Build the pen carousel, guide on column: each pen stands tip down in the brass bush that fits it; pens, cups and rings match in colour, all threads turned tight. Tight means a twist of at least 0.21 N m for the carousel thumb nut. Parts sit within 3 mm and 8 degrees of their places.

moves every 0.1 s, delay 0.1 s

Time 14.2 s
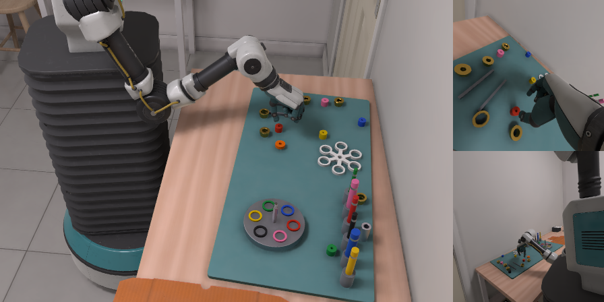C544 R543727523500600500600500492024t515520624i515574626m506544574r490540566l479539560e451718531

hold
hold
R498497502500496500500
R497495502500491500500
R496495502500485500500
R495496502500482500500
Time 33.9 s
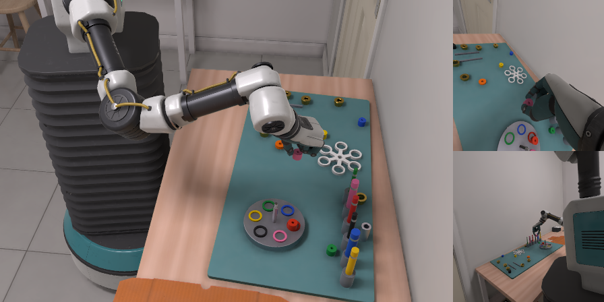C544 R539699455492598519593500537003t516536624i515564625m507544565r490542558l478541553e446668459

R480520448500506500500
R482528453499506500500
R484535458499505500500
R487539468499504500500t500506498i501494498
R491540479t500507498i501492498r499501499l500501499
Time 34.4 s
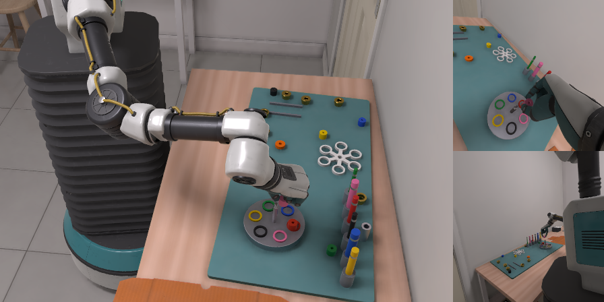C544 R530713431494598520596500528003t516536624i515564625m507544565r490542558l478541553e445668459

R494535489499501500500t500509498i501491498m500501499r499501498
R497527497t501510497i502490497l500501499
R498516500t501508498i502491498m500501498l500500499
R498506502t500504499i500495499m500500499
R498500502i500495499m500500501
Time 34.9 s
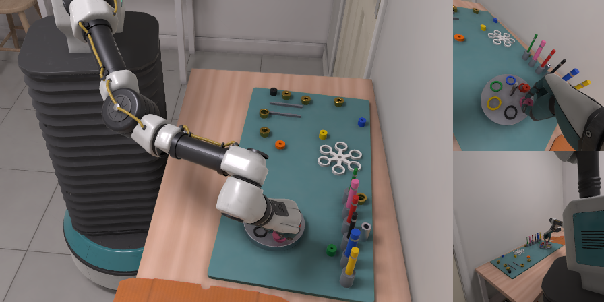C544 R529727427495598520596500526003t515536624i516564625m507545563r490543556l478542551e450672463

R498498502500501500500r500500501l501500501
Rt501506498i501494498
hold
hold
hold
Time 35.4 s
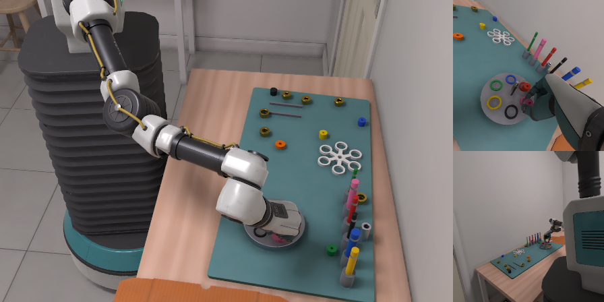C544 R528727427495598520597500526003t515536624i515564625m507545564r490543557l478542552e450672463

R498497503
R498496503
hold
R497497502
hold
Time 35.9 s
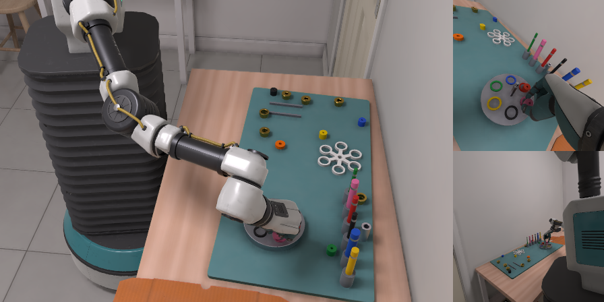C544 R528727427495598520597500526003t516536624i515564625m507545564r490543557l478542552e450672463

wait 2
R498498502
R498499502
R499501502
R500502503
R500502502
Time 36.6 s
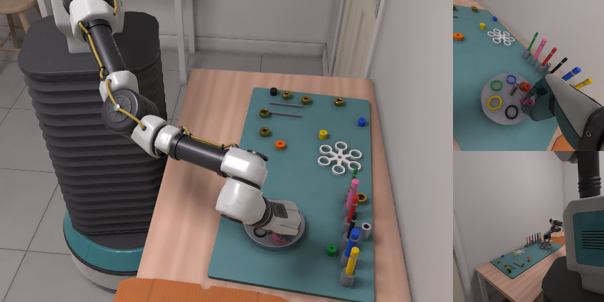C544 R529728427495598520597500526003t516536624i515564625m507545564r490543557l478542552e450672463

R499502502
R499501502
R498502502
R498502502t500507498i501493499
Rt500508497i501491498
